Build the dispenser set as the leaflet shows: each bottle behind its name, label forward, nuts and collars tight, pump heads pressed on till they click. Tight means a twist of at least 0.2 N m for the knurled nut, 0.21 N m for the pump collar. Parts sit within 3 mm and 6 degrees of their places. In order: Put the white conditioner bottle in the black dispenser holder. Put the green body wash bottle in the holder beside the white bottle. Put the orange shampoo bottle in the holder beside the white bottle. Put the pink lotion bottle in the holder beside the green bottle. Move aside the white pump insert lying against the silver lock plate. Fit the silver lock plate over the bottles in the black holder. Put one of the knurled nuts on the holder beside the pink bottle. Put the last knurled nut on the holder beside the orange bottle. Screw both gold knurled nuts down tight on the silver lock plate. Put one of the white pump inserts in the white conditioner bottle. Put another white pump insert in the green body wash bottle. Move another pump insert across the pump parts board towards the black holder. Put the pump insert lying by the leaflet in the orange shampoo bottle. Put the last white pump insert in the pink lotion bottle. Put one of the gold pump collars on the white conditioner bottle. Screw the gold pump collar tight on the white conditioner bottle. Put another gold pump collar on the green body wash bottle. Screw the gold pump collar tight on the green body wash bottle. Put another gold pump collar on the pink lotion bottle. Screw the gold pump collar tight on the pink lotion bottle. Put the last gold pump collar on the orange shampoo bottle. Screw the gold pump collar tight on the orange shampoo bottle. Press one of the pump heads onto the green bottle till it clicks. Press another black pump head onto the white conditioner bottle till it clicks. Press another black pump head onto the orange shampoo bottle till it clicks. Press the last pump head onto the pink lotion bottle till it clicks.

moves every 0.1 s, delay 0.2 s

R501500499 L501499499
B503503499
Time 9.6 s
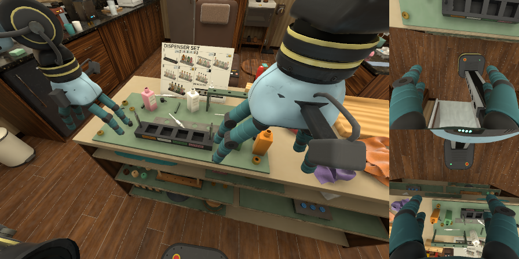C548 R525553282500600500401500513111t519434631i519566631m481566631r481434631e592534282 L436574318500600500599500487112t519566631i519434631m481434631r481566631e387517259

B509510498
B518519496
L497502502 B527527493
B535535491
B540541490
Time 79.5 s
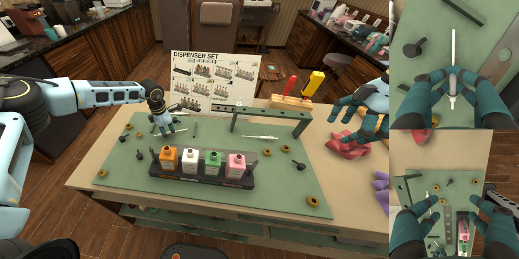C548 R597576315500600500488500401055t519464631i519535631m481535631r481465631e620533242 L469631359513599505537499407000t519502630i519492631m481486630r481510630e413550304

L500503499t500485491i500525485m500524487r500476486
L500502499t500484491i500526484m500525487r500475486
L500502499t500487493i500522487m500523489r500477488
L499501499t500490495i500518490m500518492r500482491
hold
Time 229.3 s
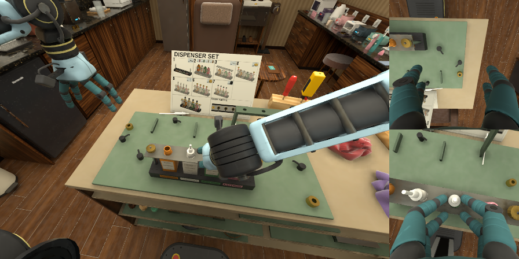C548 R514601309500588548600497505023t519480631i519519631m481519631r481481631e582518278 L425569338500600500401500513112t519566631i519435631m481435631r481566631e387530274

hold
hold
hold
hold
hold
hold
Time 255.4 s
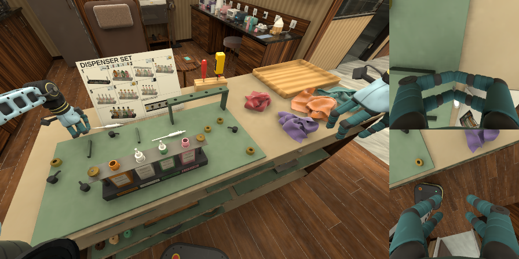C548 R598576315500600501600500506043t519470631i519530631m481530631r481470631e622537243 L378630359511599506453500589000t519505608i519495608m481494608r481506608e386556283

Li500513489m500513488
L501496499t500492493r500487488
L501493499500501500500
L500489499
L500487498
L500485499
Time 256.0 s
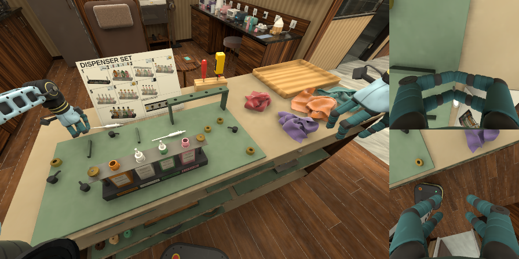C548 R598576315500600501600500506043t519470631i519530631m481530631r481470631e622537243 L378629359511599505453500588000t519505607i519495608m481494608r481506608e386556283

L501485499
L501487499t500492494m500513489r500487489
L501491499
hold
hold
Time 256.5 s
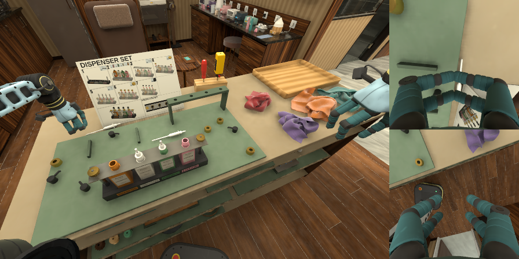C548 R598576315500600501600500506043t519470631i519530631m481530631r481470631e622537243 L378623359511599506454500589000t519505607i519495608m481495607r481505607e385554282

hold
Lt500493494i500511491m500510491r500490491
Lt500498504i500507501m500507501r500493501
Lt500516520i500487520m500486520r500513520
Lt500542524i500457525m500457525r500543525
Lt500555516i500442517m500442517r500558517
Li500453505
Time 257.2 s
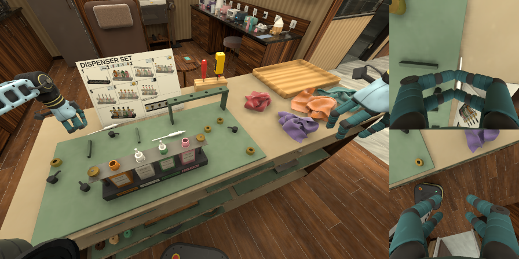C548 R598576315500600501600500506043t519470631i519530631m481530631r481470631e622537243 L378623359511599505454500589024t519522628i519482626m481482626r481518626e385554282

hold
Lt500509498i500489497m500489497r500511497
hold
L502498499t500497499i500504499m500503499r500497499
L511497501500501500500i500505500m500505500
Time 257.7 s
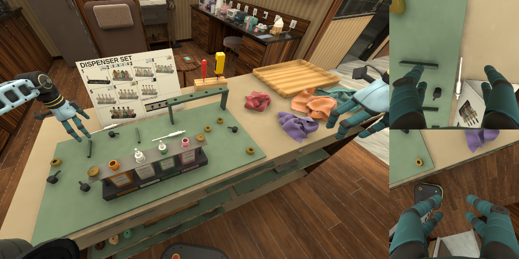C548 R598576315500600501600500506043t519470631i519530631m481530631r481470631e622537243 L378623359511599505454500589112t519565632i519436631m481436631r481565631e385554282

L522495503499502499500i500505500m500505500r500495500
L538492507499504497500m500502500r500498500
L550490510498505496500t500493501i500511502m500511502r500489502
L559489512498506495500t500498500i500501500m500501500r500499500
L562490513498506495500t500493502i500511502m500511502r500489502
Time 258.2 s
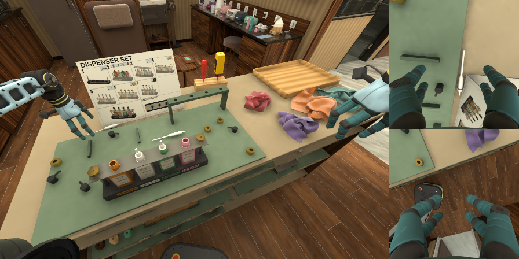C548 R598576315500600501600500506043t519470631i519530631m481530631r481470631e622537243 L386621361513599504456502590103t519560631i519441631m481441631r481560631e387553284

L560494512498506495500t500501500i500496499m500497499r500503499e520496521
L555499510498505496500t500502499i500496499r500503499e520497519
L541507507499504497500e517501517
L527512503
L514511501500501498500
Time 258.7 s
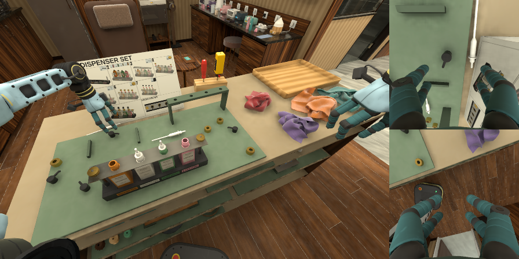C548 R598576315500600501600500506043t519470631i519530631m481530631r481470631e622537243 L411619366519598499464507593097t519557631i519444632m481444632r481556632e394552292

hold
hold
L500500498
hold
hold
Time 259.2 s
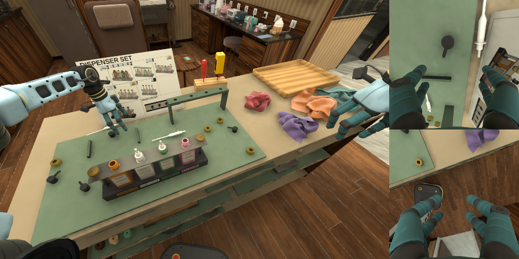C548 R598576315500600501600500506043t519470631i519530631m481530631r481470631e622537243 L416622367521598499466508594100t519558631i519442631m481442631r481558631e396553293

L501507499
L503515499
L504520499
L504520499
L504518499
L503516498500500500500
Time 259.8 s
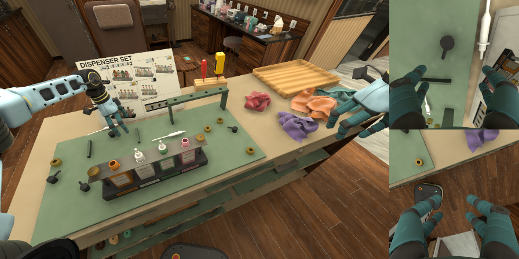C548 R598576315500600501600500506043t519470631i519530631m481530631r481470631e622537243 L417627367521598499466508594100t519558631i519442631m481442631r481558631e396555294

L499511497
L495506496
L491502495
L490500495
L489499494
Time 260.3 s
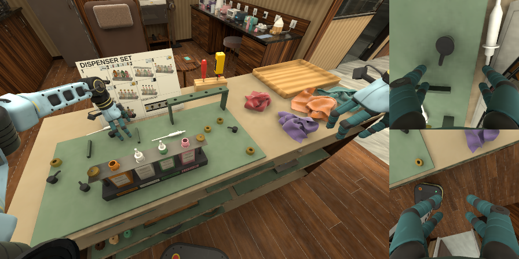C548 R598576315500600501600500506043t519470631i519530631m481530631r481470631e622537243 L417633367521598498466509594100t519558631i519442631m481442631r481558631e396557294

L490499495
L490499495
L490499495
L489499495
L490499495
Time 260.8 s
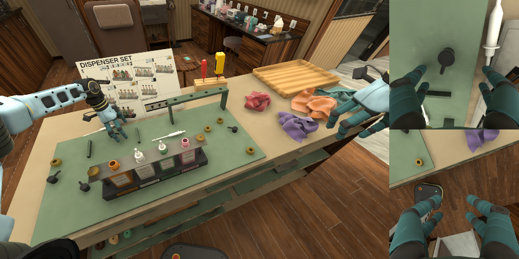C548 R598576315500600501600500506043t519470631i519530631m481530631r481470631e622537243 L413633365521598499466509594100t519558631i519442631m481442631r481558631e394557292

L490499495
L490499494
L490499494
L490500494
L490500495
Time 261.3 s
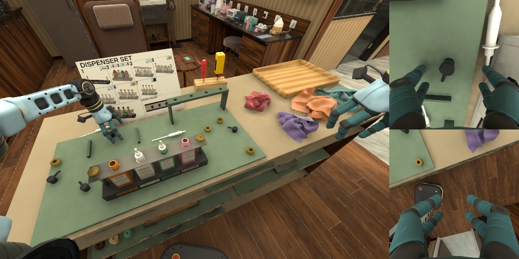C548 R598576315500600501600500506043t519470631i519530631m481530631r481470631e622537243 L408633363521598499466509594100t519558631i519442631m481442631r481558631e392557290

L490500495
L490499495
L490499495
L491499495
L493498496
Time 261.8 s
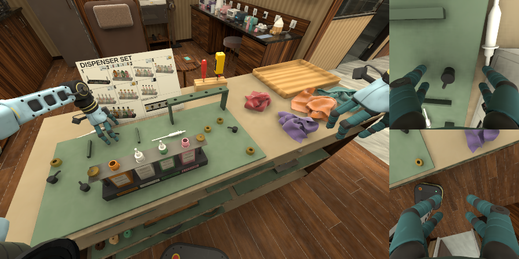C548 R598576315500600501600500506043t519470631i519530631m481530631r481470631e622537243 L404633361521598499466509594100t519558631i519442631m481442631r481558631e390557288

L495492497
L497485499
L497477500
L496474500
L497480499
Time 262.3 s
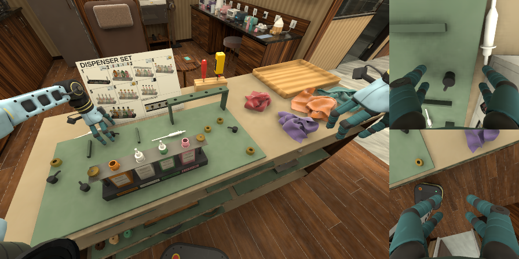C548 R598576315500600501600500506043t519470631i519530631m481530631r481470631e622537243 L401630361521598499466508594100t519558631i519442631m481442631r481558631e389556287

hold
hold
hold
L500499499
hold
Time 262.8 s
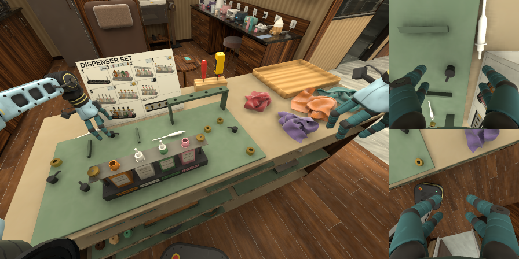C548 R598576315500600501600500506043t519470631i519530631m481530631r481470631e622537243 L400624361521598499466509594100t519558631i519442631m481442631r481558631e389555286

L494499497499500502500
L483498493497498504500
L470498489495496507500
L459498485494494510500
L457498484493494511500e501496501
L462498486494495510500
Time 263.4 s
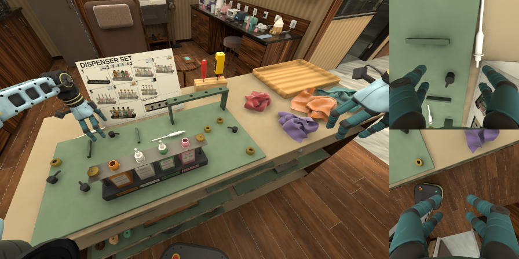C548 R598576315500600501600500506043t519470631i519530631m481530631r481470631e622537243 L391624358514599495462510592100t519558631i519442631m481442631r481558631e388554285

L473498490495497507500
L485498494
hold
hold
hold
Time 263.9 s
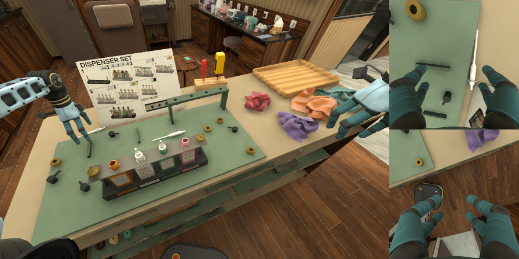C548 R598576315500600501600500506043t519470631i519530631m481530631r481470631e622537243 L380623354506599489456513589100t519558631i519442631m481442631r481558631e388553286

hold
L501510498501499501500
L501520498
L500525498
L500522499
L500514499
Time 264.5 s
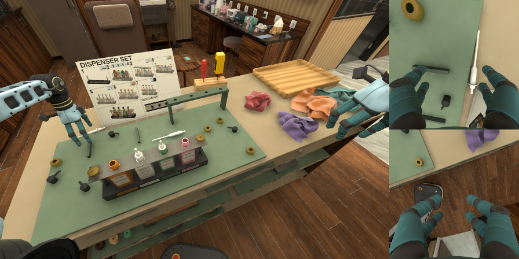C548 R598576315500600501600500506043t519470631i519530631m481530631r481470631e622537243 L380628354505599489456512589100t519558631i519442631m481442631r481558631e389555286

hold
L500502498
hold
hold
hold
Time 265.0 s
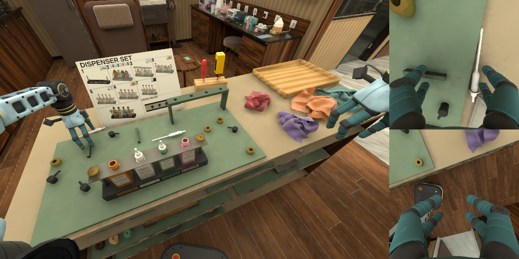C548 R598576315500600501600500506043t519470631i519530631m481530631r481470631e622537243 L380633354505599489455512589100t519558631i519442631m481442631r481558631e389556287

L501499499
L501499498
L501499497
L501499496
L502499496
L502499496
L502499496
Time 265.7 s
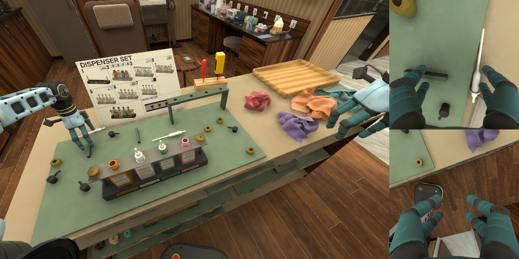C548 R598576315500600501600500506043t519470631i519530631m481530631r481470631e622537243 L381632353505599489455511589100t519558631i519442631m481442631r481558631e388556286

L501499496
L501499496
L501499496
L501499496
Lr500497501
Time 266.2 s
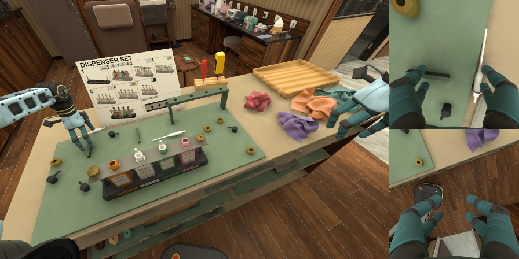C548 R598576315500600501600500506043t519470631i519530631m481530631r481470631e622537243 L381632352505599490455511589100t519558631i519442631m481442631r481560631e387556284

Lr500496501
L500499499r500495501
Lr500494501
hold
Lr500494501
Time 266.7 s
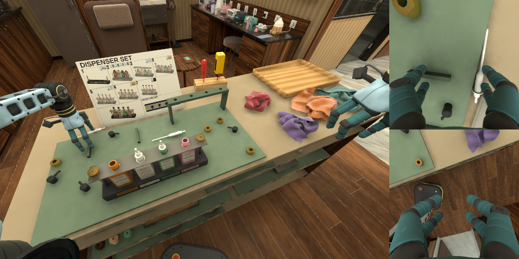C548 R598576315500600501600500506043t519470631i519530631m481530631r481470631e622537243 L381632352505599490455511589100t519558631i519442631m481442631r481560630e387556284

Lr500494502
Lr500494502
Lr500493502
L501499497
L501497497
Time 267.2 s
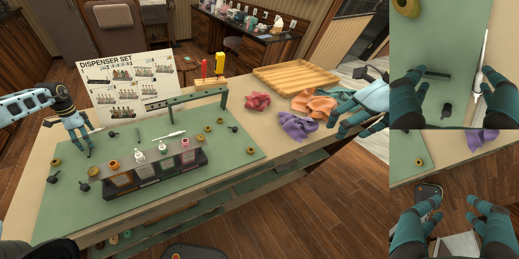C548 R598576315500600501600500506043t519470631i519530631m481530631r481470631e622537243 L381632352505599490455511589100t519558631i519442631m481442631r481560631e387556284

L502497496r500492502
L502496496
L502497495
L502497495r500491502
L502497495
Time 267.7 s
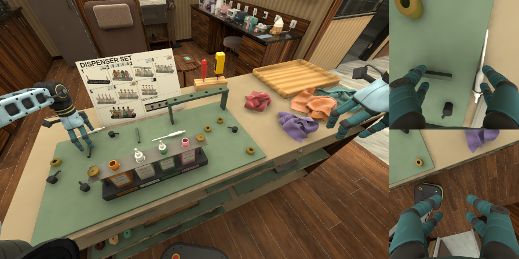C548 R598576315500600501600500506043t519470631i519530631m481530631r481470631e622537243 L381631351505599490455511589100t519558631i519442631m481442631r481560631e386555283

L502497495
L502497494r500490502
L502497495
L502498495
L502498495
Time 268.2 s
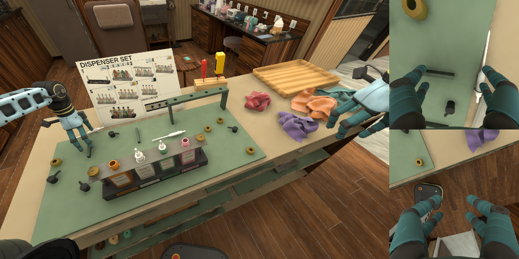C548 R598576315500600501600500506043t519470631i519530631m481530631r481470631e622537243 L382630350504599490455511589100t519558631i519442631m481442631r481557631e385555281

L502498495
L502498494
L503498494r500494502
L503499494
L502499495
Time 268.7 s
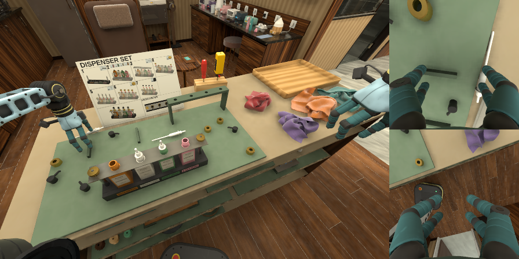C548 R598576315500600501600500506043t519470631i519530631m481530631r481470631e622537243 L382629349505599490455511589100t519558631i519442631m481442631r481557631e384554280

L502499495r500494501
L502499495r500495501
L502499495
L502499495r500498500
L502499495r500501500
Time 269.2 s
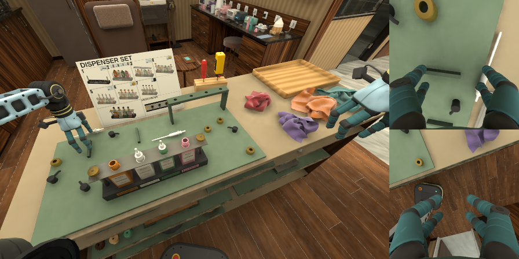C548 R598576315500600501600500506043t519470631i519530631m481530631r481470631e622537243 L383628347504599490455511589100t519558631i519442631m481442631r481553632e383554278

L502498494r500504499
L503499493r500505499
L503500492r500504499
L503501492
L503501493
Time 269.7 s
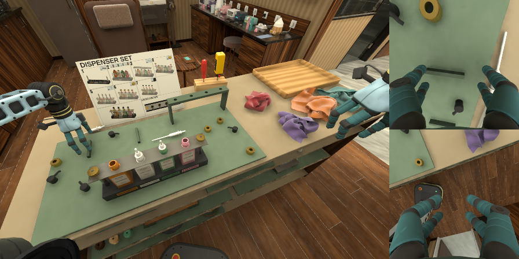C548 R598576315500600501600500506043t519470631i519530631m481530631r481470631e622537243 L384628345505599490455511589100t519558631i519442631m481442631r481556632e381554276

L503501494
L502500495r500501500
hold
hold
hold
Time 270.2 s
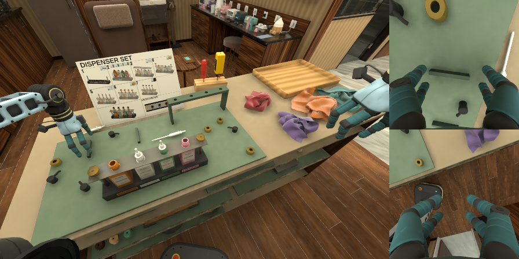C548 R598576315500600501600500506043t519470631i519530631m481530631r481470631e622537243 L385629343505599489455512589100t519558631i519442631m481442631r481558631e380555274

L500487499
L500476499
L500468499
L500470499
L501479499
hold
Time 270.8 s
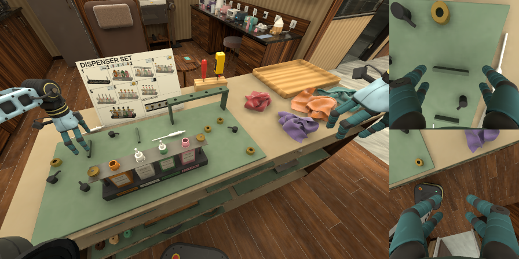C548 R598576315500600501600500506043t519470631i519530631m481530631r481470631e622537243 L385621343505599490455511589100t519558631i519442631m481442631r481558631e380553272

hold
L500499499
hold
hold
L497502508501500503500t500487500i500511500m500511500r500488500
L494506518501500508500
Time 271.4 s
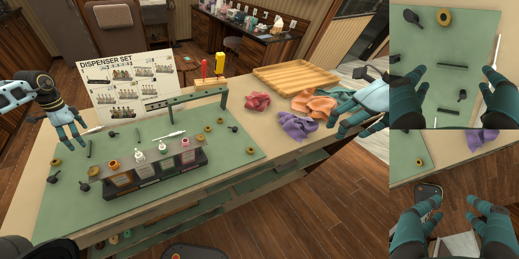C548 R598576315500600501600500506043t519470631i519530631m481530631r481470631e622537243 L385618343505599489455512589100t519558631i519442631m481442631r481558631e380553272

L489510531502499513500t500488500i500511500m500511500r500489500
L486514540502499517500t500488500i500511500m500511500r500489500
L485515543503499519500t500488500i500511500m500511500r500489500
L485514542503500519500t500488500i500511500m500511500r500489500
L487511535504500516500t500488500i500511500m500511500r500489500
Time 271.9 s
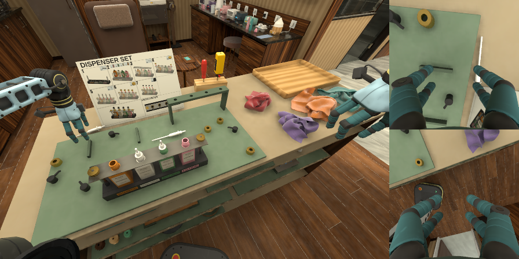C548 R598576315500600501600500506043t519470631i519530631m481530631r481470631e622537243 L380622355488599491453503588063t519538631i519458631m481459631r481541631e388553285

L490509526503500513500t500488500i500512500m500512500r500488500
L494505516503500509500t500488500i500512500m500512500r500488500
Lt500495500i500513500m500513500r500487500
Lt500495500i500511500m500508500r500492500
Li500506500m500506500r500494500
